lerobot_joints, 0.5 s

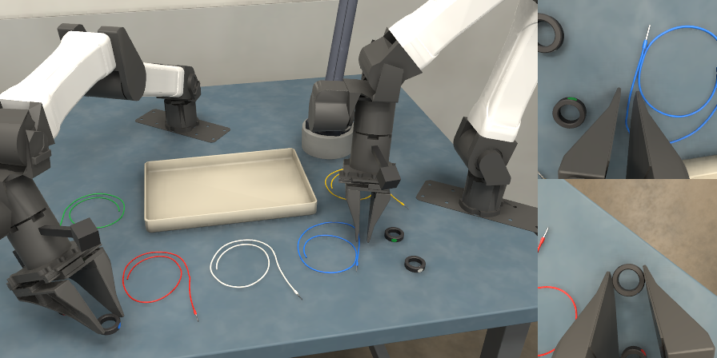R joints 16 66 31 72 62 112, 573 -29 43, 3 50 -87, 100 -5 1, 29. L joints 57 -13 144 44 105 -102, 248 169 21, 26 7 -96, 37 -93 3, 13. Camera 913 386 553, -73 -42 -54, -49 87 -1
{"right_j1.pos": 16.3, "right_j2.pos": 66.2, "right_j3.pos": 30.8, "right_j4.pos": 71.7, "right_j5.pos": 62.0, "right_j6.pos": 111.9, "right_grip.pos": 38, "left_j1.pos": 56.5, "left_j2.pos": -13.1, "left_j3.pos": 144.0, "left_j4.pos": 44.1, "left_j5.pos": 104.7, "left_j6.pos": -102.2, "left_grip.pos": 18}

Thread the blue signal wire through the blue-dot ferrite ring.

{"right_j1.pos": 16.3, "right_j2.pos": 66.4, "right_j3.pos": 29.8, "right_j4.pos": 72.3, "right_j5.pos": 62.0, "right_j6.pos": 111.9, "right_grip.pos": 24, "left_j1.pos": 56.5, "left_j2.pos": -13.1, "left_j3.pos": 144.1, "left_j4.pos": 44.0, "left_j5.pos": 104.7, "left_j6.pos": -102.2, "left_grip.pos": 18}
